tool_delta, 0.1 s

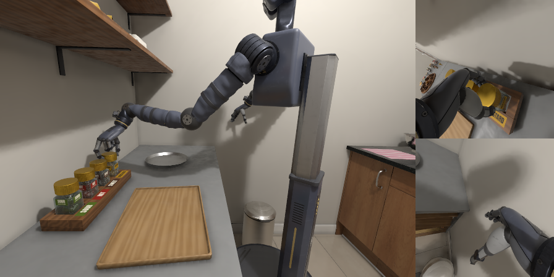R 236 174 1387, 0 100 0, -78 0 63, 96, tips 15 -12 123, 21 106 124, 4 106 125, -13 107 122, -28 104 102. L -435 264 790, -1 100 -1, 61 1 79, 52, tips 15 -10 124, 24 -77 125, 7 -77 125, -10 -43 56, -22 -42 51. Base. Camera 395, 1 22 98, 100 -2 0

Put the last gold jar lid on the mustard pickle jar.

R500500500 L500500501499500515485t502474496i499512498m500511497r500500500l500500500 B500500500
